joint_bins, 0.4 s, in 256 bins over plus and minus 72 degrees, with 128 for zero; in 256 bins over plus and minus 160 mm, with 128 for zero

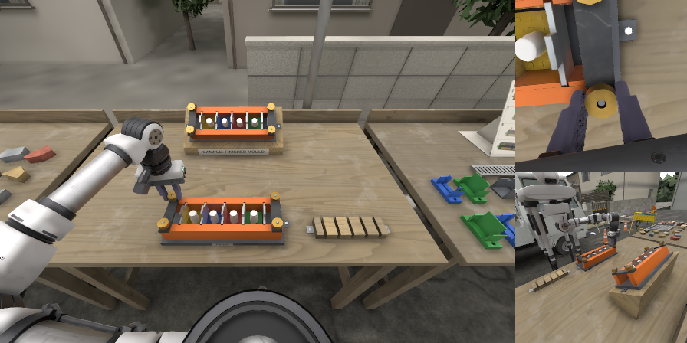R joints -88 92 83 111 86 96 150, 629 256 90, 0 1 -100, -14 99 1, 27. Torso joints 598. Base. Head 0 45. Camera 251 0 572, 71 0 -71, 0 -100 0

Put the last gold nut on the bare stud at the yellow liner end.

128 128 128 128 128 128 149 89 128 128 128 128 128 128
